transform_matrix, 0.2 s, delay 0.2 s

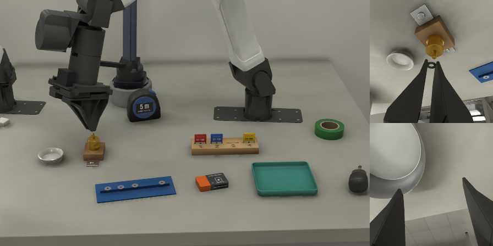R 399 -295 117, -3 -1 -100, -2 100 -1, 75. L 261 -35 69, 24 -19 -95, 61 79 -1, 11. Camera 1322 244 639, -88 -8 -47, -8 100 -1
right matrix: -0.999 -0.019 -0.028 0.399 -0.019 1.000 -0.013 -0.295 0.028 -0.012 -1.000 0.117; gripper: 0.075
left matrix: -0.759 0.607 0.236 0.261 0.577 0.795 -0.188 -0.035 -0.302 -0.007 -0.953 0.069; gripper: 0.011

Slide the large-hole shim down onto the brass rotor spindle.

left matrix: -0.737 0.633 0.236 0.262 0.604 0.774 -0.190 -0.034 -0.302 0.003 -0.953 0.067; gripper: 0.007
